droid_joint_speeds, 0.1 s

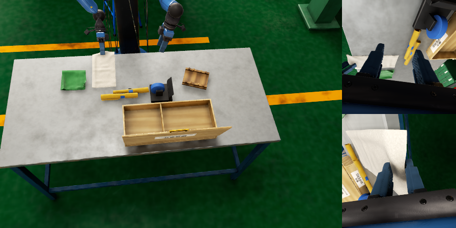R joints -44 -40 100 -62 -39 0, 284 -190 862, 76 -3 -65, -65 2 -76, 27. L joints 1 -1 123 21 -106 -84, 456 143 1071, 24 -34 -91, 97 0 26, 54. Torso joints 836. Base. Camera 1534 -88 2312, -46 15 -88, 18 98 8

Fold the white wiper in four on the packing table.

[-0.16, -0.02, 0.03, 0.01, -0.12, 0.10, 0.75, -0.01, 0.00, 0.01, -0.01, 0.00, 0.01, 0.43, 0.000, 0.000, 0.000, 0.00]
